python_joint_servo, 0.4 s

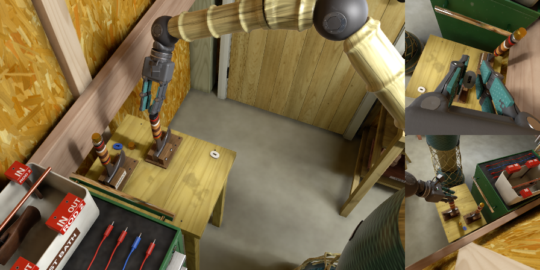R joints 129 -1 18 68 26 -67 74, 878 69 311, -18 58 -80, 95 30 1, 25. Torso joints 560. Camera 285 525 1215, 36 -43 -82, -76 -65 0
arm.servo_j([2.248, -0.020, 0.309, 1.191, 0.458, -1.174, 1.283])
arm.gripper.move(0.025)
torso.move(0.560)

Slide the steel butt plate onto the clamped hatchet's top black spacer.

arm.servo_j([2.234, -0.019, 0.308, 1.201, 0.458, -1.153, 1.271])
arm.gripper.move(0.019)
